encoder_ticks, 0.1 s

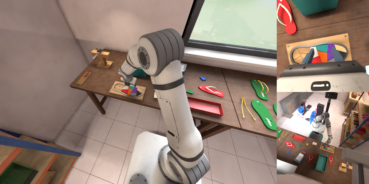R joints -47 34 106 -32 29 79, 494 381 73, 35 0 -93, -8 -100 -3, 61. Torso joints 442. Base. Camera -6 172 685, 58 17 -80, 28 -96 0
1513,2435,3258,1681,2377,2946,61,442,0,0,2048

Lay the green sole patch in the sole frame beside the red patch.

1595,2384,3340,1773,2266,2621,61,442,0,0,2048
